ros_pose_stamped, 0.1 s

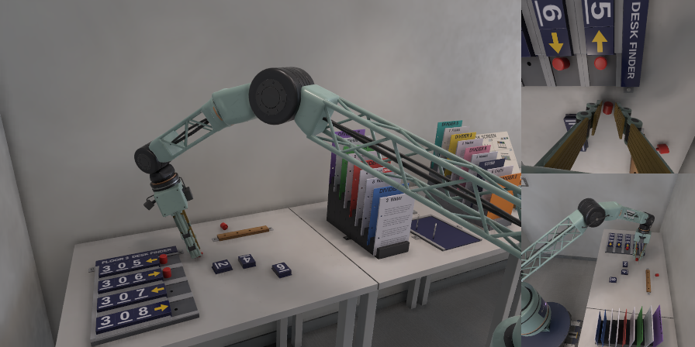R 931 297 37, -13 -26 -96, 91 -41 -1, 32. Base. Camera -17 749 639, 75 -58 -31, -61 -79 0
pose: {position: {x: 0.9314, y: 0.2974, z: 0.0368}, orientation: {x: 0.830, y: 0.537, z: -0.128, w: 0.075}}
gripper: {position: 0.0322}
base: {forward: 0.0000, left: 0.0000, turn_left: 0.000}

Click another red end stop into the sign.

pose: {position: {x: 0.9333, y: 0.3015, z: 0.0343}, orientation: {x: 0.813, y: 0.529, z: -0.204, w: 0.132}}
base: {forward: -0.0001, left: 0.0001, turn_left: 0.000}
